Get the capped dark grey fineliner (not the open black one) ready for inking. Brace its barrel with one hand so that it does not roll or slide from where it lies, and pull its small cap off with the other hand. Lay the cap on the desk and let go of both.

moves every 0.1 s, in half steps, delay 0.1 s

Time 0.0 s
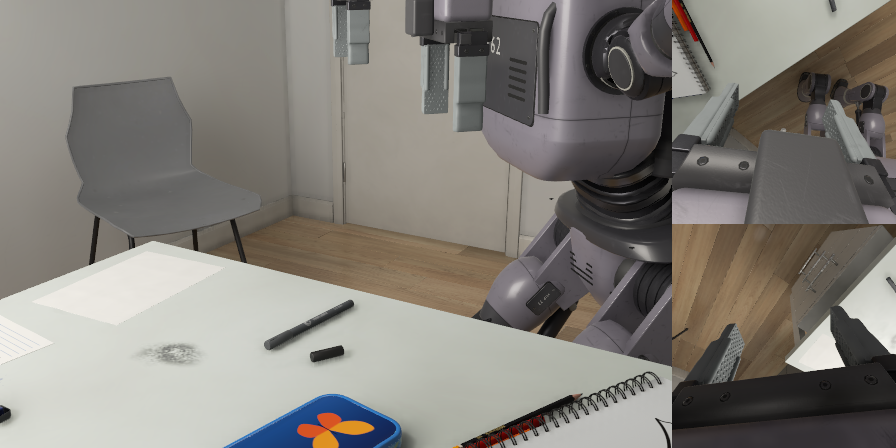C518 R503531539499600500519500402094e516488609 L528538455500600499481501598094e598492439

hold
R500504500 L500504500
R500516500e500516500 L500516500e500516500
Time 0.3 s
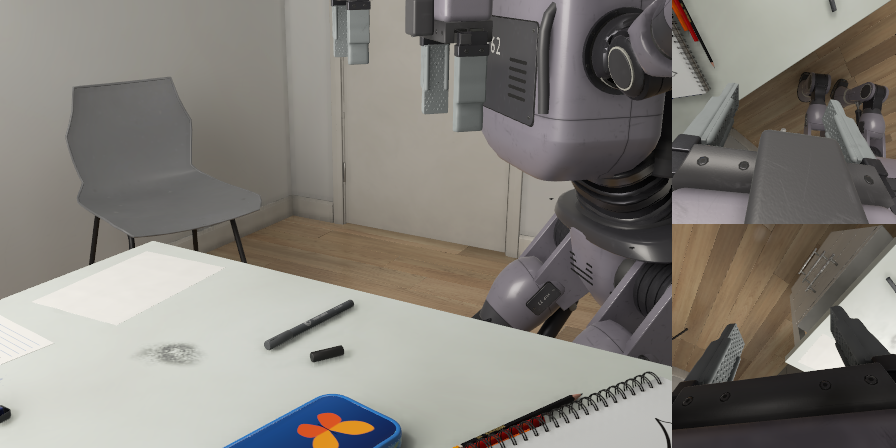C518 R503531539499600500519500402094e516488609 L528538455500600499481501598094e598492439

R500534500e500534500 L500534500e500534500
R500548500e499546501 L500548500e500546500
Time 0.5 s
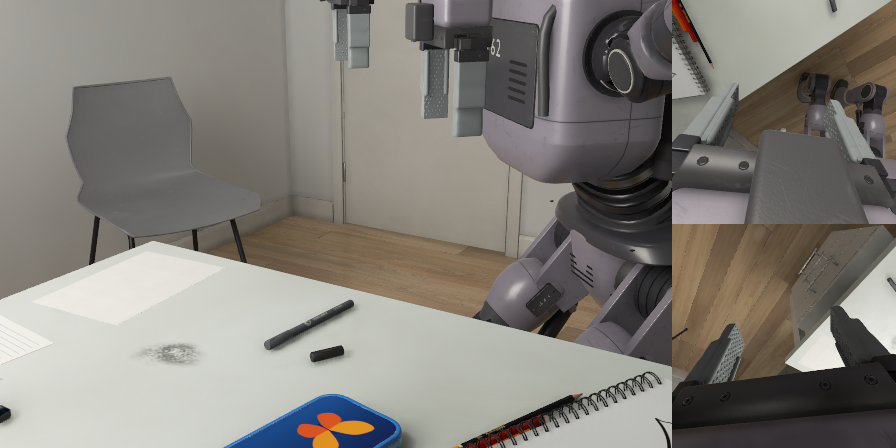C518 R503535539499600500519500402094e516491609 L528542455500600499481501598094e598496439

R500552500e499548501 L500552500e501548499
R499552501e499548501 L500554500e501548499
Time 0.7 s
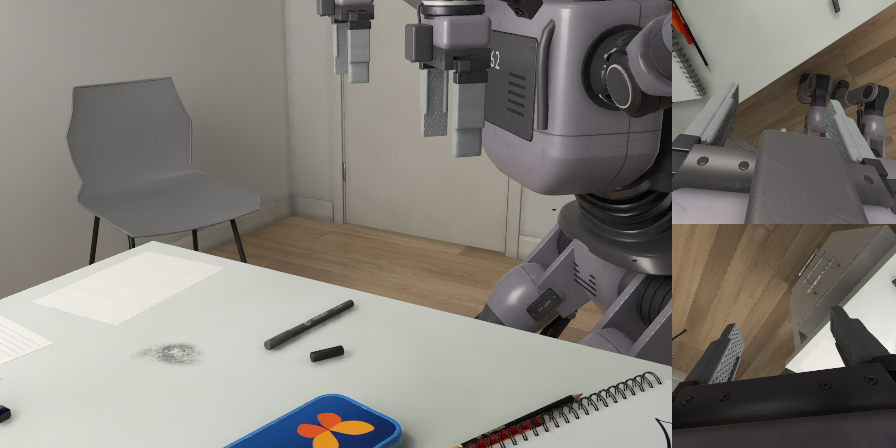C518 R503540539499600500519500402094e516496610 L528547455500600499481501598094e598501439

R500550500e499548501 L500550500e500548500
R500546500e500546500 L500544500e500546500
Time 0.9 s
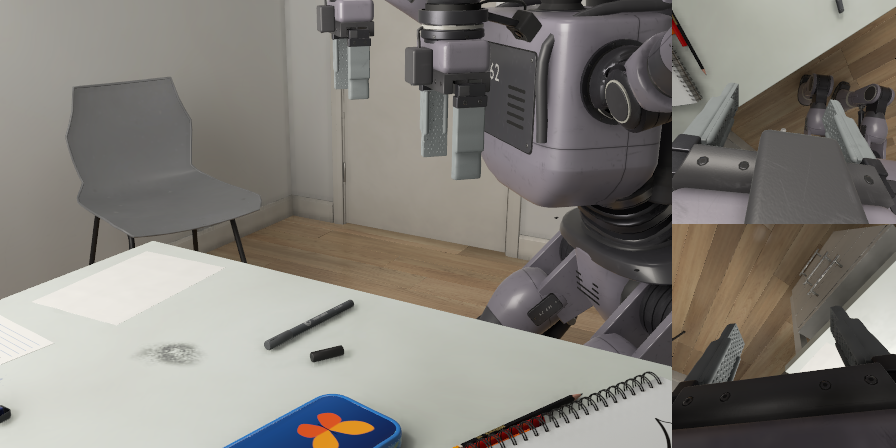C518 R503546540499600500519500402094e516501610 L528553455500600499481501598094e598506439

R500544500e500544500 L500542500e500546500
R500542500e500544500 L500542500e500544500
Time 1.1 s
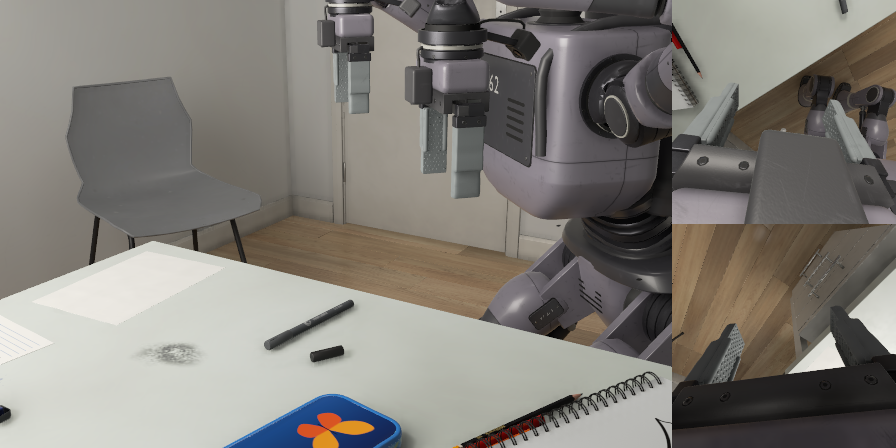C518 R503550540499600500519500402094e516506610 L528557455500600499481501598094e598510438

R500536500e501542499 L500538500e500542500
R500526500e504534498 L500526500e500534503
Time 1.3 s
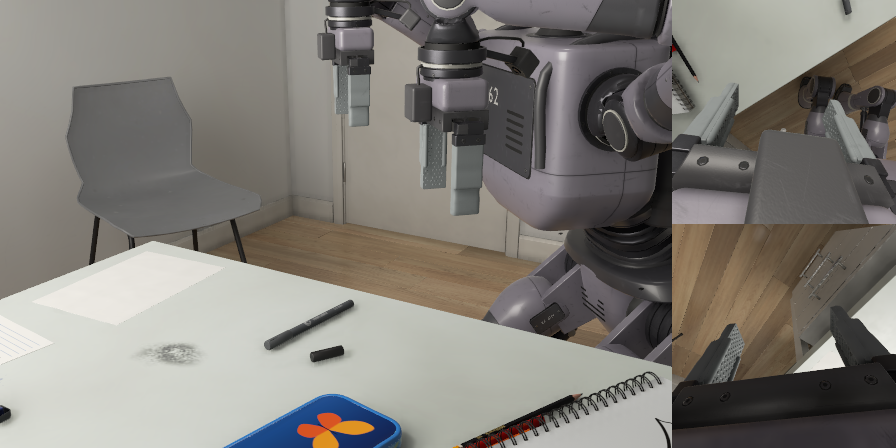C518 R503555540499600500519500402094e516511610 L528562455500600499481501598094e598515438

L500512500
hold
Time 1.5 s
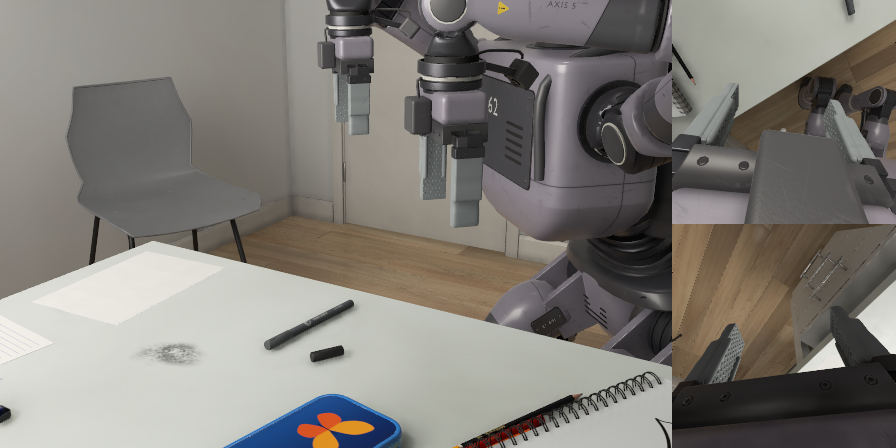C518 R503556540499600500519500402094e516513610 L528563455500600499481501598094e598517439

hold
hold
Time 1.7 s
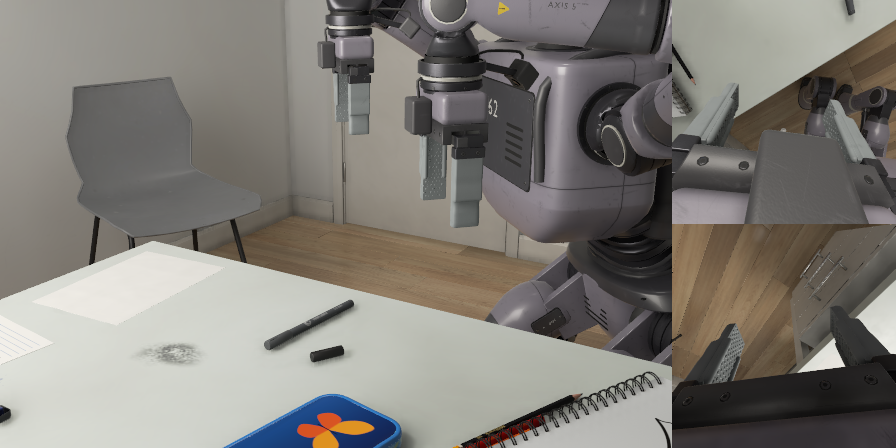C518 R503556540499600500519500402094e516513610 L528563455500600499481501598094e598517439

hold
R501500493494510500500 L491500492500498500500
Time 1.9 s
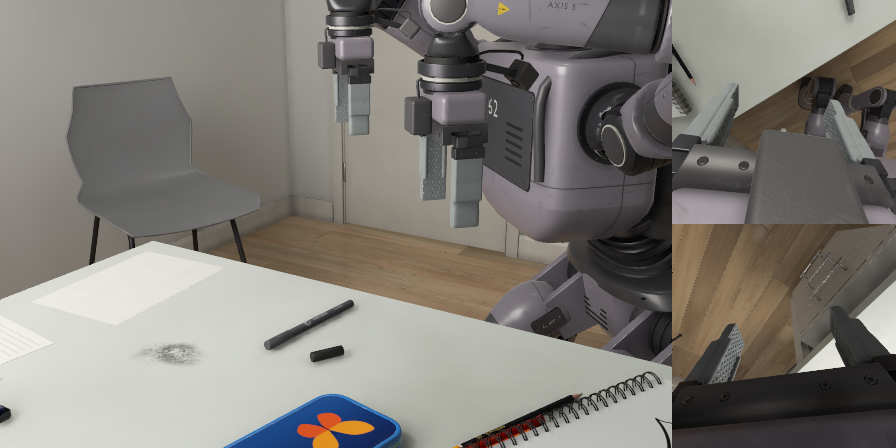C518 R503556540499600500519500402094e516513609 L528563455500600499481501598094e598517439

R501500484487520502500 L483502484499494501500
R501500473479532502500 L471502475497490503500
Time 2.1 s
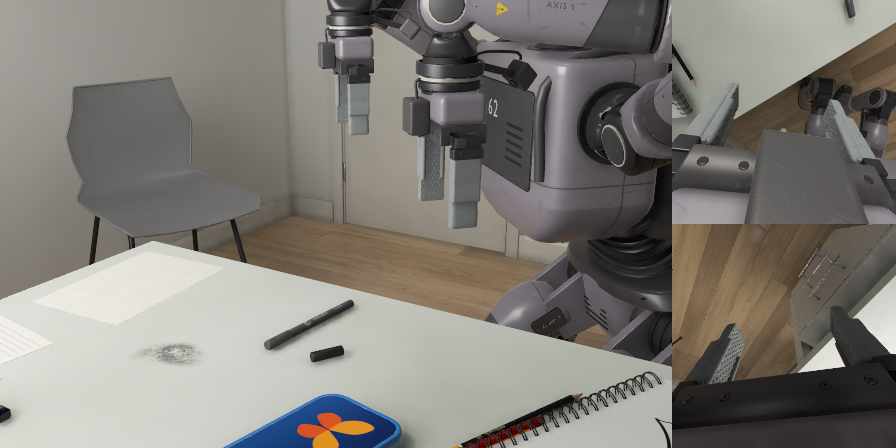C518 R503556538498600496512496401094e516512610 L526563453499600499479501598094e597517439

R502500466475540501500 L465504470496488504500
R502500458470544497500 L459504467496486504500
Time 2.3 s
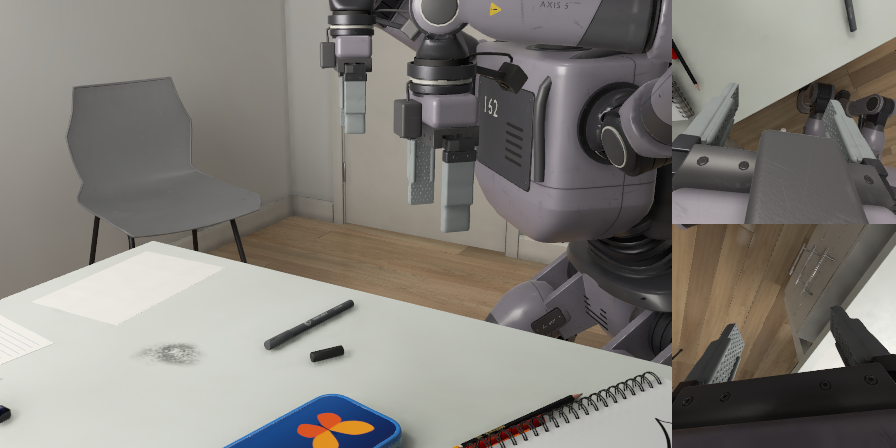C518 R503556535497599487498487401094e516512612 L522563450498600497475502597094e595516440

R501502452469546495500 L455506466496484504500
R501504449467548494500 L452506469496484504500
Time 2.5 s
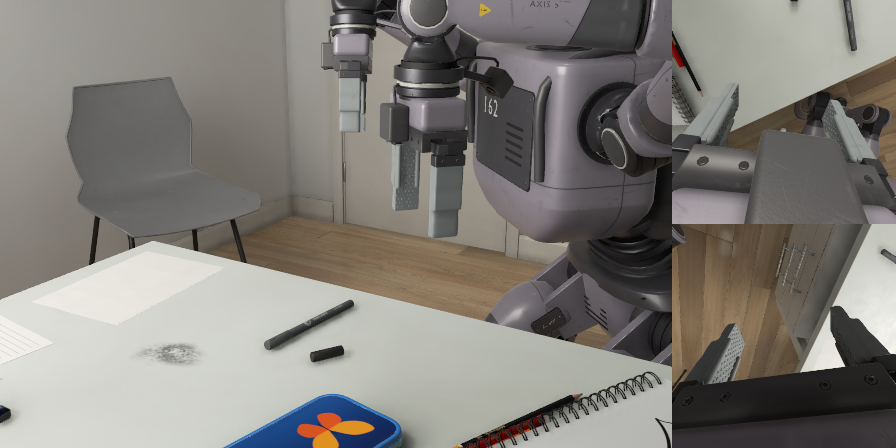C518 R503556530495597476482476405094e516512613 L518564447497600496470503595094e592514441

R500506448467546491500 L451508470495482506500
R497506445464546488500 L451510473495482506500
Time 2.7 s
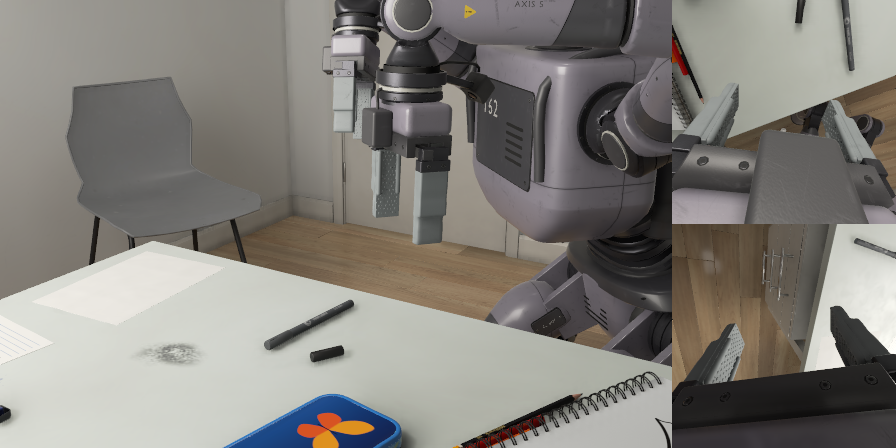C518 R503556524493594466466466413094e515513614 L513565444495600494464504593094e588513442

R497506442464544485500 L451512476496482507500
R498508441464542483500 L450514480496482507500
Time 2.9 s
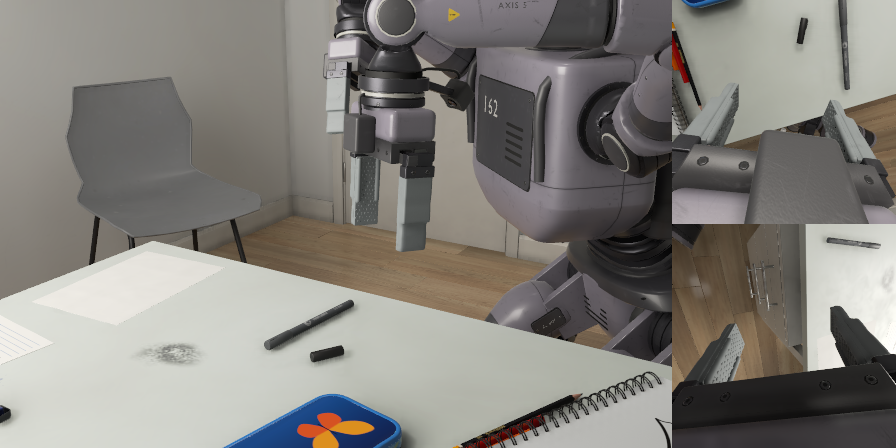C518 R503557518491589455451457425094e515513614 L507566441494600492458504590094e584513444

R498512441465542481485e501502493 L449516482496480507485
R498516441465540478500 L447518486496480507500
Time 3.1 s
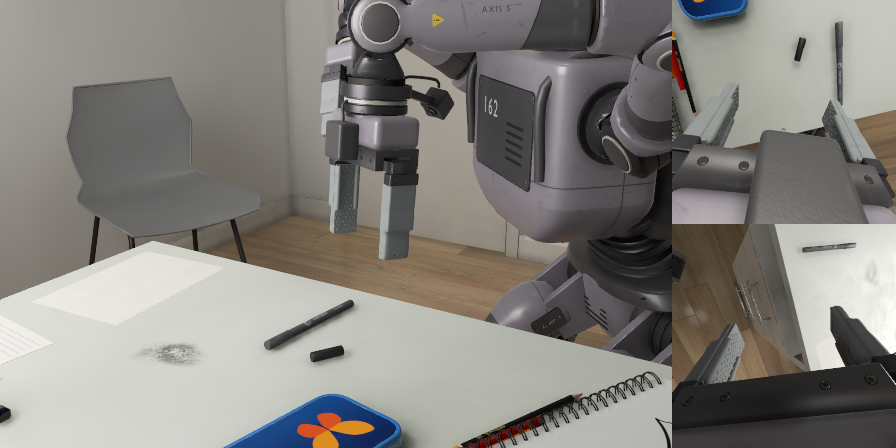C518 R502558512489583446437452439094e514514613 L502568439492599490451505587094e579513445

R500514439464538477471 L450520489496480507471
R498520438464536474500 L450522494495480509500
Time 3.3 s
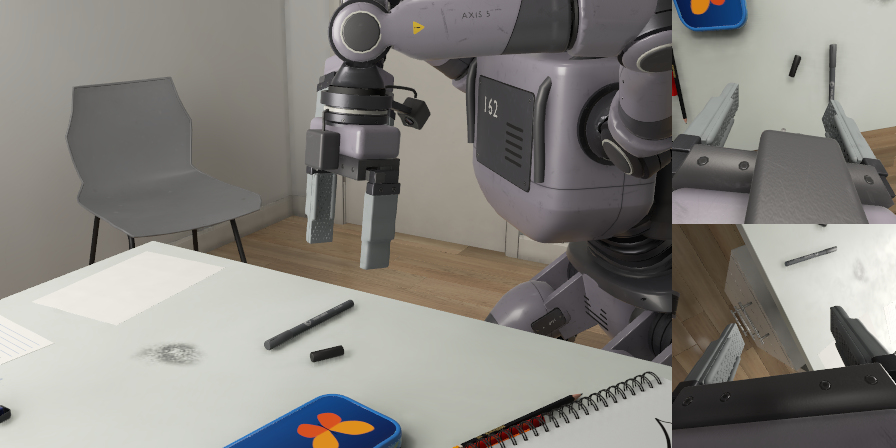C518 R502560505488577437426451455094e515515612 L497570438490599489445504583094e575513447

R495520441465534473500 L453524497496482507500
R497514462478522482500e490524488 L470516499497488506500
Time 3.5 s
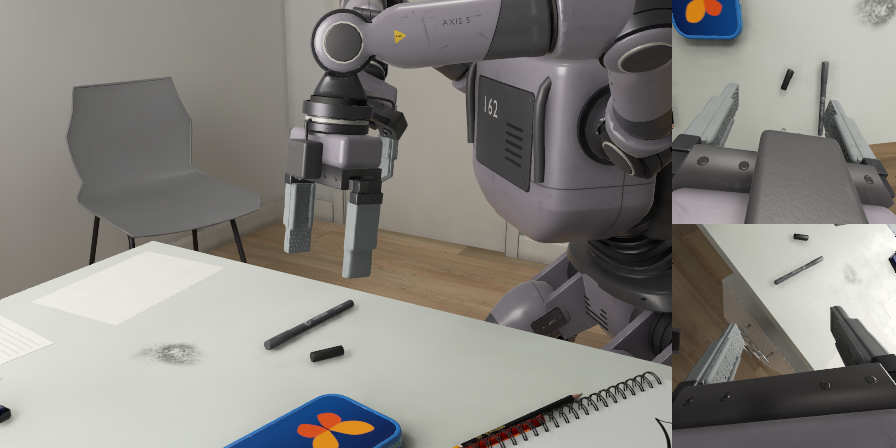C518 R502562499487569429417454470094e514516609 L492572438489598486439504579094e570513448

Re479540499
Re472552506
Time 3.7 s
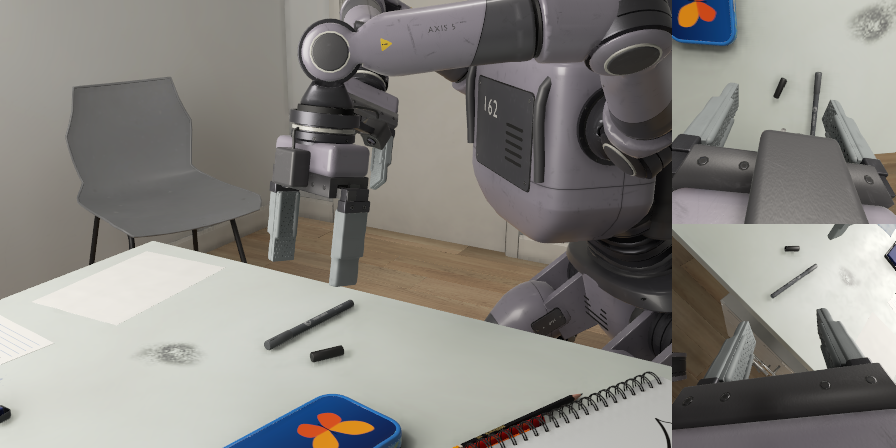C518 R502563497486567427414455475065e512520609 L490573438488598486437504578067e569514449

Re472558506
R500500500e476558502
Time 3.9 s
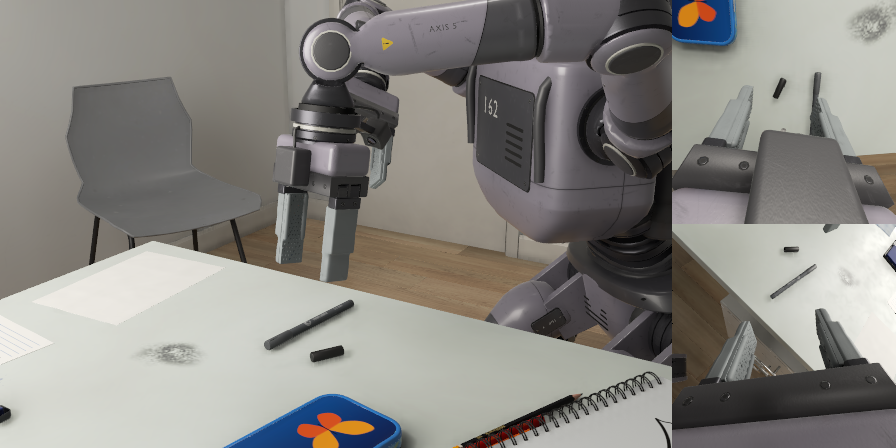C518 R502563497486567427414455475065e509526609 L490573438488598486438504578065e570513449

Re479564496
R500506486490506493485e483564492 L490508502499496501485
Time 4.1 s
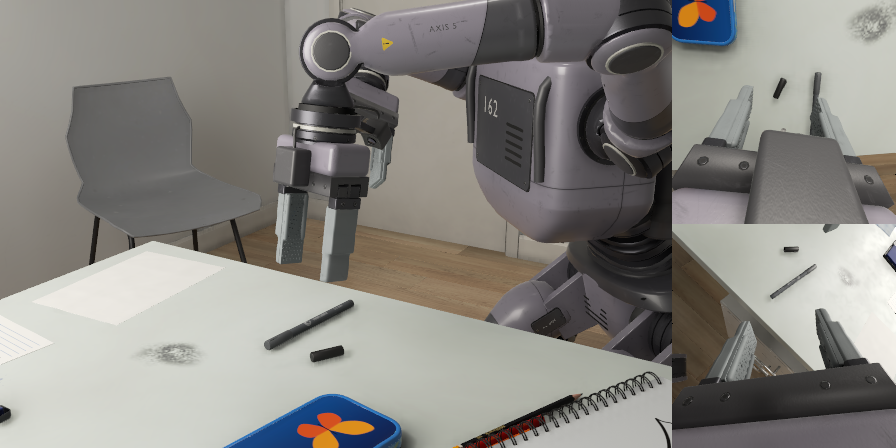C518 R502563497486567427414455475065e507532609 L490573438488598486438504578065e570513449

R496520461477518481500e491554483 L473522505499490504500
R495532441467526471500e496554475 L463534510497484506500e469520504
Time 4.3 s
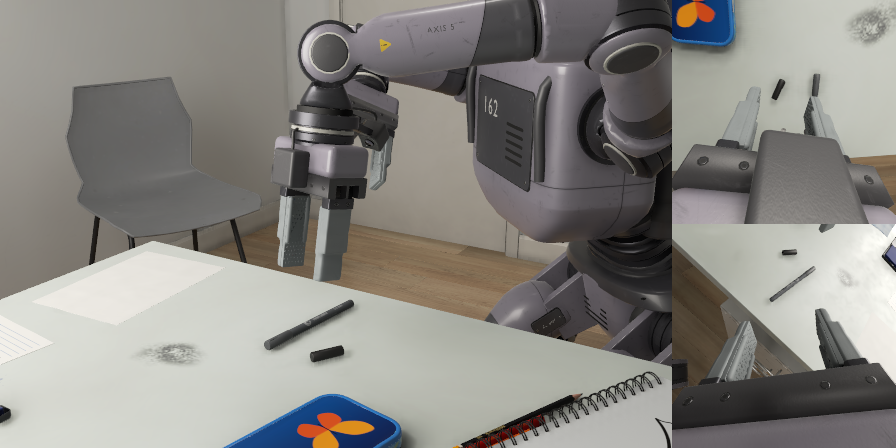C518 R502564494485562423410459483065e506538608 L488575439487598485435503576050e568514450

R494540434462528467500 L464538512497482506500e469522504
R495546432461526466500 L468538517499484507500e472516506
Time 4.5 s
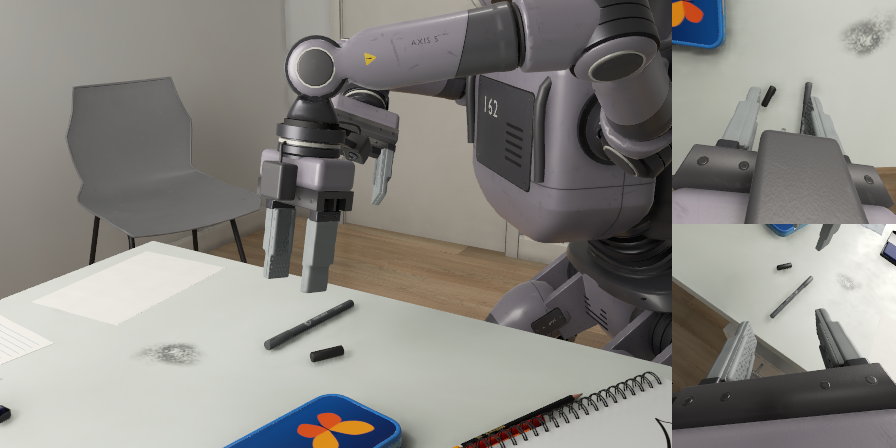C518 R501568487484553417405468498050e506544604 L484579440486597483430502572050e564516450

R495554432462522464500 L474538522499488507500e476510511
R494558434467518468500 L481538523499492504500e480508509
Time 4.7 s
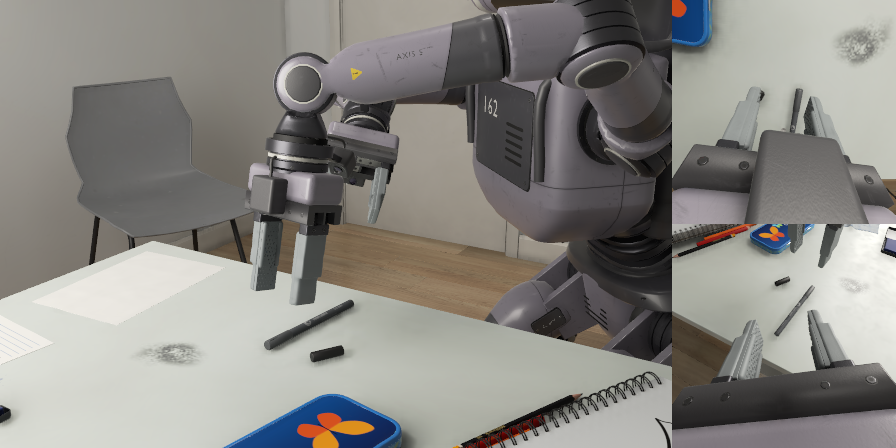C518 R501574480483544412402481509050e507553600 L481583442484597482427501568050e562518451

R491560439471514473500 L486536520499494504500
R493554452478510479500 L492528517500494503500
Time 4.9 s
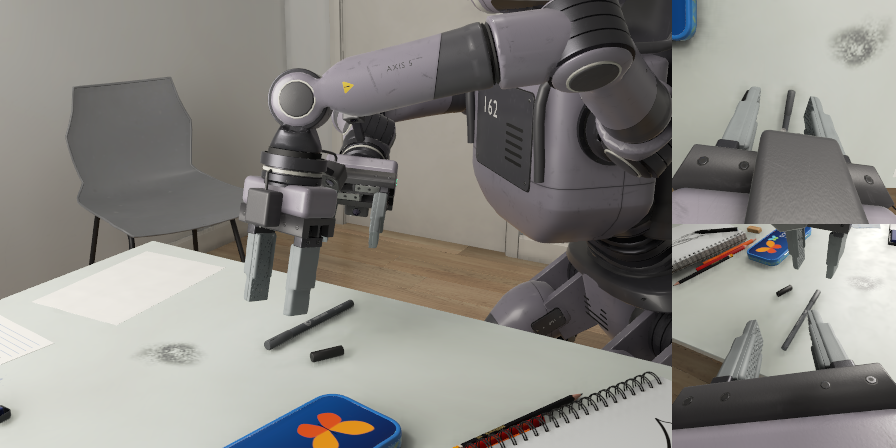C518 R500580473483536408401492515050e509563596 L480587444483597481425500567050e560518452

R493544466485506486500 L498522514
R495526479493504493500 L498512511
